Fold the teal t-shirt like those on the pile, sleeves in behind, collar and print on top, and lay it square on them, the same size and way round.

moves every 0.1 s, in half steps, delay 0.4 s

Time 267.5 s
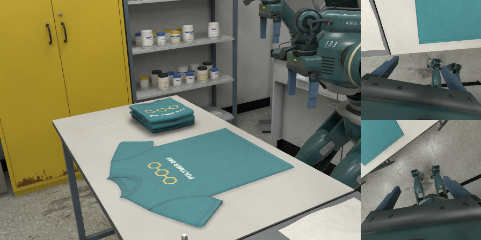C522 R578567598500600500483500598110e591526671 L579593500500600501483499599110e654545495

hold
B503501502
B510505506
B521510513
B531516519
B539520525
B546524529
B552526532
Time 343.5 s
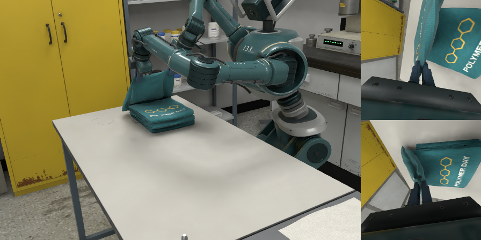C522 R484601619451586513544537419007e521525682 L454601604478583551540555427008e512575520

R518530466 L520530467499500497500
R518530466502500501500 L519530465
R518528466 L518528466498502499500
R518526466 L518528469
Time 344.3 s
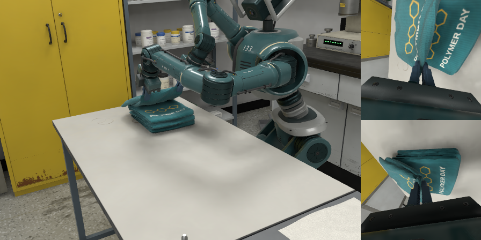C522 R492614604450586514544538419007e517527663 L462614589479584550540554426008e521582506

R514518476 L514518476
R511516476 L511516476
R511516476 L513514477
R512514479502500501500 L513514477
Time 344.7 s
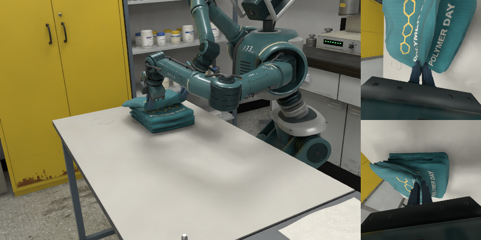C522 R495619598450585515544540419007e517530654 L465619583479584549540553426008e526585501

R512512479 L512512479
R510510482 L511510483
R507506490 L507506490
hold
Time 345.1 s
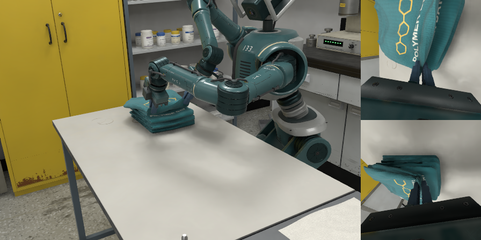C522 R498622593450585515544540419007e517532647 L468622578479584549540553426008e530587497

hold
hold
hold
hold
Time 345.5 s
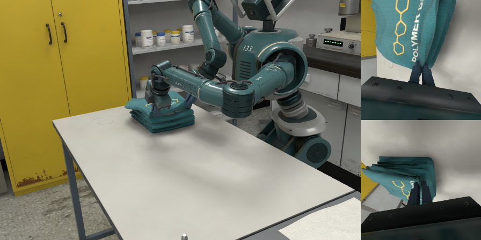C522 R500624590449585515544541420007e518534642 L470624575479584549540553426008e534588494

R499500502 L498502499
hold
hold
L500500500
hold
R498500499500500500535 L500500500500500500534
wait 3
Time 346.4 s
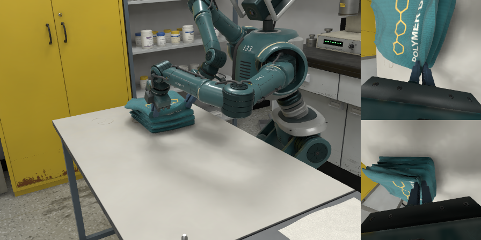C522 R499624590449585515544540420007e518534643 L470624575479584549540553426008e534588494

hold
hold
hold
L500498500
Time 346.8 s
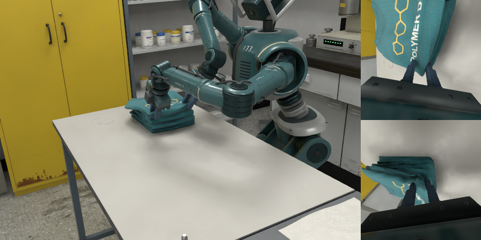C522 R499624590449585515544540420031e518534643 L470624575479584549540553426031e534588494

R501498498
L501498498e500492500
R501496498 L501496498
R501496498 L501496498
R502496497 L502496497
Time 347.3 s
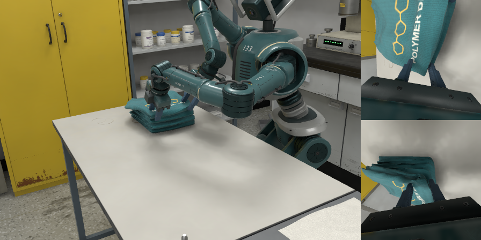C522 R499624590449585515544540420042e518534643 L470624575479584549540553426042e534588494

R504494493 L503494492
R508492491498500499500 L506492487
R512486486497500498500 L511488481
R515482481494500498500 L514484476
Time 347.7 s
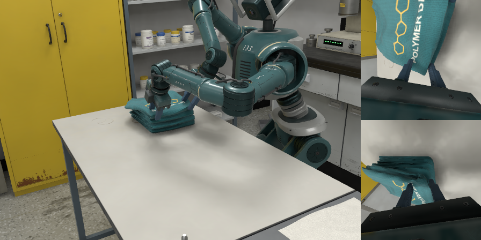C522 R500623589449585515544540420042e518534642 L470623574479584549541553426042e534587494

R517478482494500498500 L515482474
R517476482497500498500 L512480475
R512474486497500498500 L511478481
R508474491497500498500 L506476487
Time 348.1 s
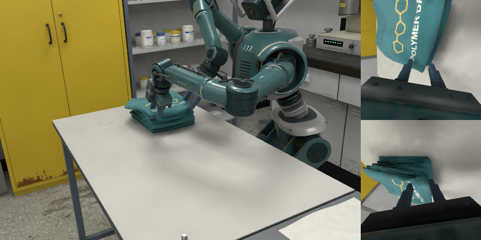C522 R501621587450585514544539419042e519533642 L471622571479584549541553426042e536587492

R504472498498498496500 L502474494497498498500
R499470502499496494500 L499472497493494496500
R496466507500494493500e500490529 L497468498492494494500
R494464508500494493500 L494466498492494494500e482474512
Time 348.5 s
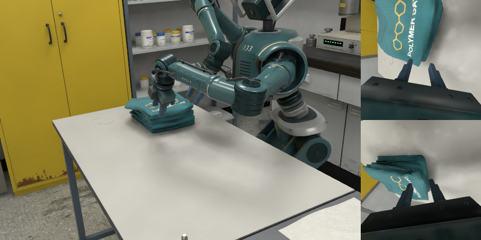C522 R505616583451587511545536418042e520532642 L474617566479584549540553426042e541585490

R493460510499496494500 L492462497492494494500
R490456515499496494500 L491458496493492496500
R488454518500496493500 L491456496493492496500
R485452522500496493500 L489454495492494494500
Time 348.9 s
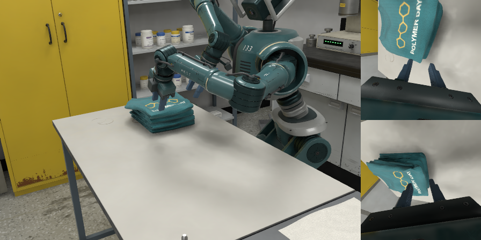C522 R505609584454589509548533419042e520530647 L474611565480587545544549425042e539582491

R483450525500496493500 L486450495492494494500
R481448528500494493500 L486448495493494496500
R477446530499494494500 L487446494493494496500
R477446530499496494500 L487448494493494496500
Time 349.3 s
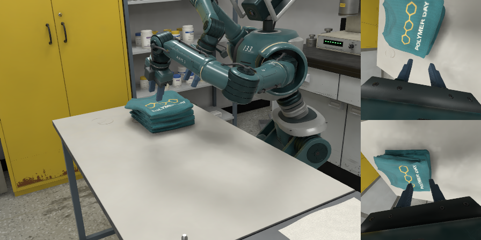C522 R503600587459591507553530420042e519528655 L472602564481590539550543425042e535577494

R487466520 L492468497495496497500
R496490507 L497490498
L498500499
hold
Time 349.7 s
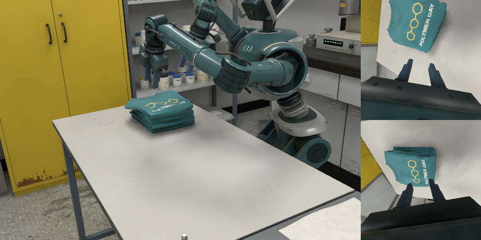C522 R498588593463593504557527422042e518527665 L469590563483593533555537425042e530570499

R501500503500498500540 L504498498500500500540e508492496
R507496519497494498540 L523494487498492499540
R513490538492490497540 L544490474496484495540
R515486546489488498540 L553488468494482494540
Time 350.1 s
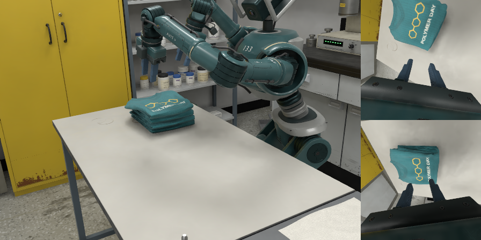C522 R496584595464593504558526423042e518527668 L468586562484594531557534425042e528568501

R515486546488486497540 L554486466494480494540
R515488546488486497537 L554486466496480492540
R515488546488486497500 L554486466496482492532
R513488545489486498500e512516571 L556488468496482492500
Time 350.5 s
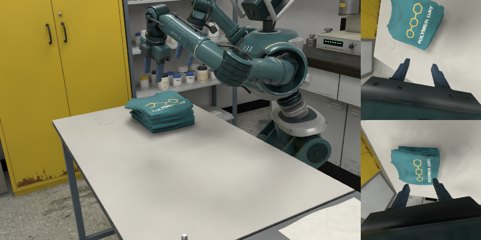C522 R498583600465594500562523425064e518527675 L473585559483595528562532428060e532567498

R513488545491486496500 L556488468496482492500
R516488544491486496500 L554486466494480494500
R515488546488486497500 L553486468496480492500
R515488546489488498500 L554488466496482492500
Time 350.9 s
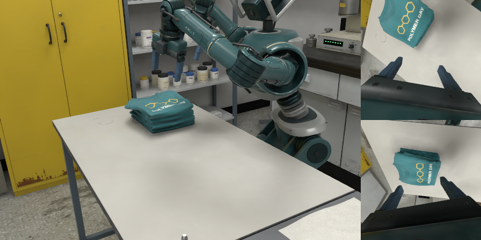C522 R501580610468594487570515430100e518530692 L485582552484596522573527437096e540566492

R514488543491488496500 L554488466496482492500e539496485
R514488543491486496500 L554486466496482492500
R514488543489486498500 L549488470494482494500
R508494527494492498500 L530494481
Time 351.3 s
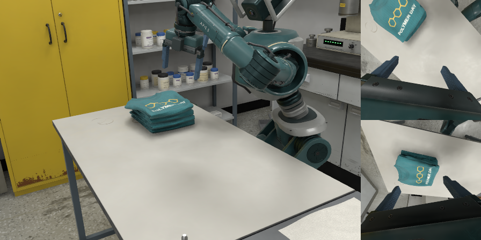C522 R504577620471593476577507437110e522536708 L497579544486598516583521449110e548566488

L510498492499496497500
hold
L499500502
hold
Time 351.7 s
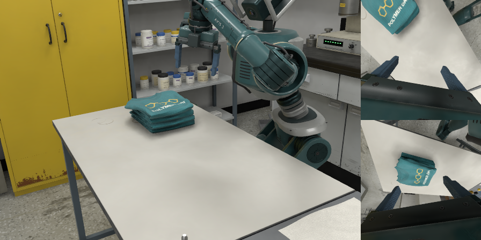C522 R508574630476591465584501445110e526544721 L508576537488599511590515460110e556566485

hold
hold
hold
hold
